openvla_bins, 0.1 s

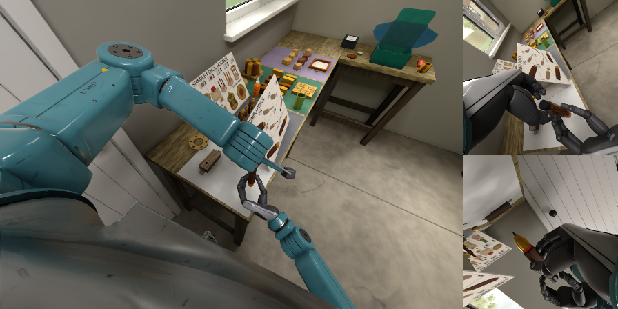R 65 80 562, -6 -91 41, -100 6 -2, 17, tips 15 29 124, 24 61 125, 6 61 125. L 68 28 506, -1 61 80, -26 77 -59, 38, tips 15 -20 124, 24 -73 125, 6 -73 125. Base. Head 25 53. Camera 668, 0 -60 -80

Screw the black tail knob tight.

128 128 128 128 128 128 7 128 128 128 128 128 128 128 128 128 128 128 128 128 129 129 95 128 126 128 128 130 128 128 131 128 128 128 128 128 128
